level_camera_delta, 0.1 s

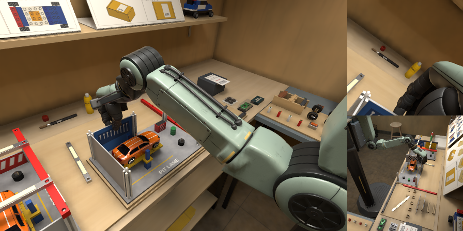R -151 367 462, -4 100 8, -65 -8 76, 3, tips 19 43 148, 31 64 150, 8 67 150, -14 50 72. Base. Camera 1292, 5 57 82, 100 -8 0

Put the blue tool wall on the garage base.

R500500500500500500506t500496500i500506500m500504500r500500500 B500500500
